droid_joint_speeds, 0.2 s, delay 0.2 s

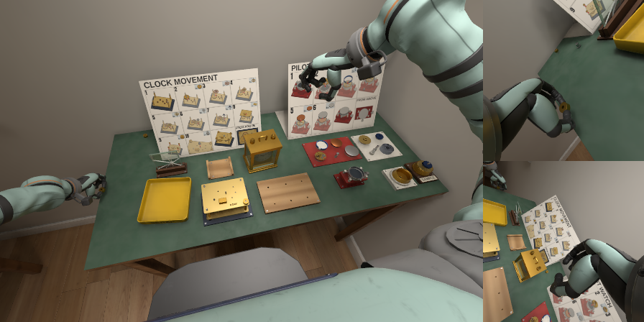R joints 40 72 -11 123 113 -101 52, 417 -260 372, 0 0 -100, 86 50 0, 12, tips 14 22 90, 14 56 92, 6 36 62. L joints 48 70 -85 83 54 -19 50, 484 397 25, 0 0 -100, -98 18 0, 6, tips 14 -25 90, 15 -51 92, 5 -37 54. Torso joints 380. Base. Head -12 53. Camera 75 -15 651, 57 -12 -81, -21 -98 0

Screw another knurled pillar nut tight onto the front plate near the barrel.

[0.01, 0.00, -0.01, 0.00, 0.01, -0.01, 0.00, 0.85, 0.000, 0.000, 0.000, 0.000, 0.000, 0.000, 0.000, 0.000, 0.000, 0.36, 0.39, -0.08, 0.75, 0.15, -0.35, 0.11, 1.00, 0.000, 0.000, 0.000, 0.000, 0.000, 0.000, 0.000, 0.000, 0.000, -0.002, 0.000, 0.000, 0.00, 0.00, 0.00]
